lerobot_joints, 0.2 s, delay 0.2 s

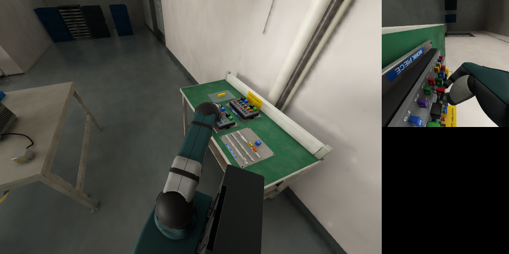R joints 88 67 71 -25 -53, 74 -791 879, -46 -60 -66, 67 -72 20, 0, tips 11 35 124, 17 55 126, 6 44 68. Torso joints 666. Base. Head -68 46. Camera -30 98 1618, 26 -64 -72, -93 -38 0
{"j1.pos": 87.7, "j2.pos": 67.3, "j3.pos": 71.2, "j4.pos": -24.6, "j5.pos": -52.7, "grip.pos": 0, "thumb_x.pos": 10.7, "thumb_y.pos": 35.1, "thumb_z.pos": 124.3, "index_x.pos": 16.6, "index_y.pos": 54.6, "index_z.pos": 126.1, "middle_x.pos": 6.3, "middle_y.pos": 43.9, "middle_z.pos": 68.2, "t1.pos": 665.5, "forward.pos": 0.0, "left.pos": 0.0, "turn_left.pos": 0.0, "pan.pos": -67.9, "tilt.pos": 46.1}

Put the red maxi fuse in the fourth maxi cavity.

{"j1.pos": 87.7, "j2.pos": 67.7, "j3.pos": 71.0, "j4.pos": -24.7, "j5.pos": -52.7, "grip.pos": 0, "thumb_x.pos": 13.5, "thumb_y.pos": 40.6, "thumb_z.pos": 123.0, "index_x.pos": 16.9, "index_y.pos": 49.4, "index_z.pos": 123.8, "middle_x.pos": 6.3, "middle_y.pos": 43.9, "middle_z.pos": 68.3, "t1.pos": 665.4, "forward.pos": 0.1, "left.pos": 0.0, "turn_left.pos": 0.0, "pan.pos": -67.7, "tilt.pos": 46.0}
